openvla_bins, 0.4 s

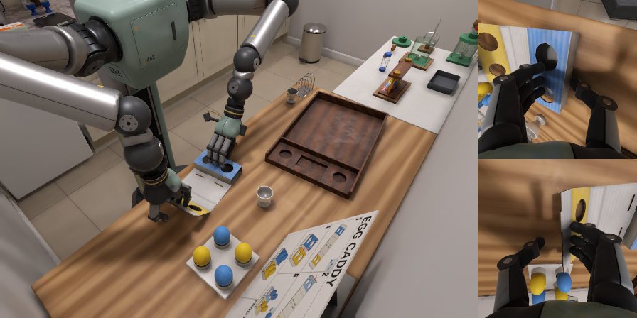R -179 130 750, 5 61 79, 50 -70 51, 40, tips 0 -30 145, 23 28 147, 0 28 146, -23 28 146. L -55 0 917, -25 90 34, 44 -21 87, 40, tips 0 30 145, 23 -28 147, 0 -28 147, -23 -28 146. Base. Camera 1579, 0 -69 -72

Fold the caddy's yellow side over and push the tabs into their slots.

128 131 131 127 128 128 81 128 128 128 128 128 128 128 128 128 128 128 128 128 128 128 128 128 128 77 128 128 128 128 128 128 128 128 128 128 128 128 128 128 128
